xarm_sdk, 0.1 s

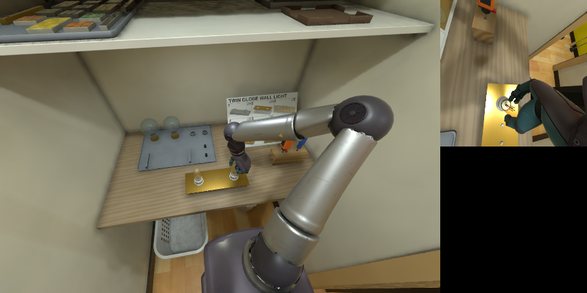R 446 1 962, 23 35 -91, -47 -78 -42, 30, tips 16 24 124, 24 67 125, 7 71 125, -10 41 57, -22 41 51. Base. Camera 20 141 1613, 65 -10 -75, -15 -99 0
arm.set_servo_cartesian([446.5, 1.0, 962.0, -155.3, -0.7, -31.6])
arm.set_gripper_position(265)
arm.move_thumb(15.5, 24.2, 123.9)
arm.move_index(24.1, 67.4, 125.0)
arm.move_middle(6.6, 70.9, 125.4)
arm.move_ring(-9.6, 40.7, 56.8)
arm.move_little(-21.6, 40.9, 51.2)
base.move(0.0, 0.0, 0.0)

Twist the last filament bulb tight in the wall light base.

arm.set_servo_cartesian([444.2, 2.6, 962.4, -155.4, -0.6, -57.6])
arm.set_gripper_position(133)
arm.move_thumb(15.4, 36.2, 121.2)
arm.move_index(22.9, 61.0, 123.3)
arm.move_middle(6.2, 62.4, 122.6)
arm.move_ring(-10.6, 42.6, 55.9)
arm.move_little(-21.2, 41.0, 51.0)
